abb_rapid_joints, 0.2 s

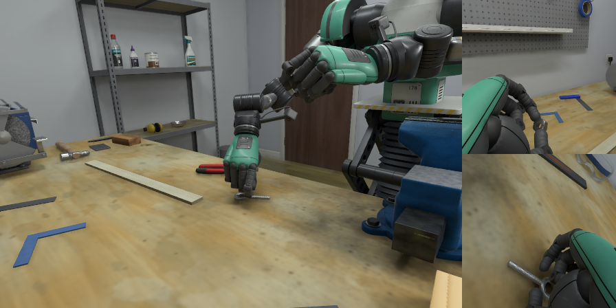R joints 40 30 -42 84 47 -58 -6, 568 -115 8, 0 0 -100, 80 60 0, 12, tips 17 27 107, 18 66 107, 6 43 75, -10 40 66, -21 40 59. L joints 71 48 -79 107 13 -19 100, 569 -6 237, 28 -74 -62, -86 10 -50, 5, tips 18 -33 106, 18 -59 108, 6 -45 62, -10 -42 56, -22 -42 51. Torso joints 295. Camera 969 315 280, -61 -74 -28, -77 64 -5
T_ROB_R: MoveAbsJ [40.2,29.5,-42.3,84.0,47.3,-58.3,-5.8], vmax, fine, tool0;
T_ROB_R: g_MoveTo 12.1;
T_ROB_R: Set_thumb [17.3,27.5,106.7];
T_ROB_R: Set_index [17.7,65.8,107.5];
T_ROB_R: Set_middle [6.1,43.4,74.5];
T_ROB_R: Set_ring [-10.0,40.3,66.3];
T_ROB_R: Set_little [-21.5,39.5,59.1];
T_ROB_L: MoveAbsJ [70.7,48.1,-78.8,107.1,13.1,-18.6,99.9], vmax, fine, tool0;
T_ROB_L: g_MoveTo 4.5;
T_ROB_L: Set_thumb [17.9,-32.9,106.1];
T_ROB_L: Set_index [18.1,-59.5,107.9];
T_ROB_L: Set_middle [6.3,-45.4,62.4];
T_ROB_L: Set_ring [-10.4,-42.2,56.0];
T_ROB_L: Set_little [-21.9,-41.9,50.8];
Set_torso [294.7];

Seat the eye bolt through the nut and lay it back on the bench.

T_ROB_R: MoveAbsJ [39.7,29.1,-42.5,82.9,47.1,-57.0,-6.4], vmax, fine, tool0;
T_ROB_R: g_MoveTo 12.8;
T_ROB_R: Set_thumb [17.3,27.4,106.8];
T_ROB_R: Set_index [17.8,65.9,107.7];
T_ROB_R: Set_middle [6.1,43.4,74.6];
T_ROB_R: Set_ring [-10.2,39.7,66.2];
T_ROB_R: Set_little [-21.2,39.6,59.1];
T_ROB_L: g_MoveTo 0.0;
T_ROB_L: Set_thumb [18.2,-36.9,103.6];
T_ROB_L: Set_index [19.3,-52.7,104.6];
T_ROB_L: Set_middle [6.4,-45.0,62.7];
T_ROB_L: Set_ring [-10.6,-42.4,55.7];
T_ROB_L: Set_little [-21.6,-41.9,50.7];
